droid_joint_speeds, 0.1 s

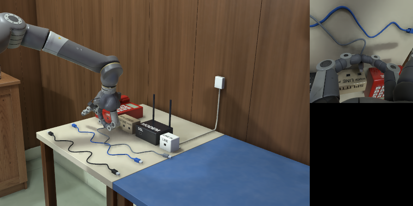R joints -38 74 -60 82 -78 -80 78, 716 83 809, 7 19 -98, 8 98 19, 0, tips 0 -12 158, 30 126 155, 0 8 161, -30 126 155. Torso joints 762. Base. Camera -274 -1014 1409, 73 61 -31, 65 -76 3

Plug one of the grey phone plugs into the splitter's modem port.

[-0.01, 0.09, -0.04, -0.10, -0.10, -0.03, -0.02, 1.00, 0.000, 0.000, 0.000, 0.000, 0.000, 0.000, 0.000, 0.000, 0.000, 0.000, 0.000, 0.000, 0.000, 0.000, 0.000, 0.00]
